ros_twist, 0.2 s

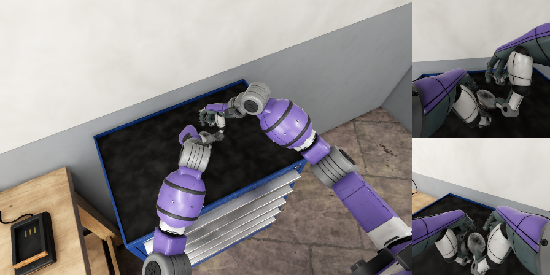R 678 13 127, -14 44 -89, 98 16 -8, 33, tips 16 14 109, 16 80 110, 6 44 75, -10 40 66. L 673 35 98, 15 -48 -87, -97 -24 -4, 28, tips 15 -17 124, 14 -75 125, 6 -45 63, -10 -43 56. Camera 209 214 840, 52 -22 -82, -44 -90 -4

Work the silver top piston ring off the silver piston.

right_twist: {linear: {x: -0.004, y: 0.024, z: -0.053}, angular: {x: 0.04, y: -0.01, z: 0.00}}
right_gripper: {position: 0.033}
right_thumb: {thumb_x: 0.000, thumb_y: 0.000, thumb_z: 0.000}
right_index: {index_x: 0.000, index_y: 0.000, index_z: 0.000}
right_middle: {middle_x: 0.000, middle_y: 0.000, middle_z: 0.000}
right_ring: {ring_x: 0.000, ring_y: 0.000, ring_z: 0.000}
left_twist: {linear: {x: 0.000, y: 0.000, z: 0.000}, angular: {x: 0.00, y: 0.00, z: 0.00}}
left_gripper: {position: 0.013}
left_thumb: {thumb_x: 0.000, thumb_y: 0.000, thumb_z: 0.000}
left_index: {index_x: 0.000, index_y: 0.000, index_z: 0.000}
left_middle: {middle_x: 0.000, middle_y: 0.000, middle_z: 0.000}
left_ring: {ring_x: 0.000, ring_y: 0.000, ring_z: 0.000}
